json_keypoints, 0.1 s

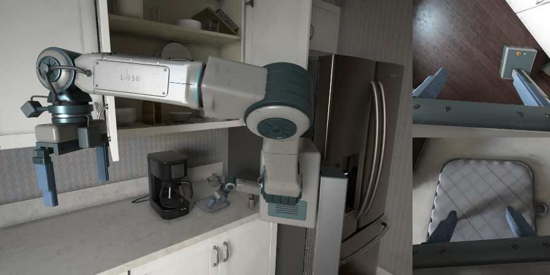R 471 -431 27, 56 -25 -79, -41 -91 0, 80. L 440 620 549, 0 0 -100, 0 -100 0, 110. Camera 86 943 712, 30 -94 -17, -95 -30 -1
{"right": {"points": [404.1, -401.3, 121.8, 491.5, -385.2, 27.0, 451.0, -476.6, 26.8]}, "left": {"points": [439.9, 620.2, 668.6, 439.7, 555.0, 548.7, 439.7, 685.0, 548.5]}}

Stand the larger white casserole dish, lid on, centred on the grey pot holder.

{"right": {"points": [403.7, -400.5, 121.9, 485.1, -398.1, 27.1, 456.7, -462.1, 26.9]}, "left": {"points": [439.8, 620.0, 668.8, 439.7, 554.8, 548.8, 439.7, 684.8, 548.7]}}
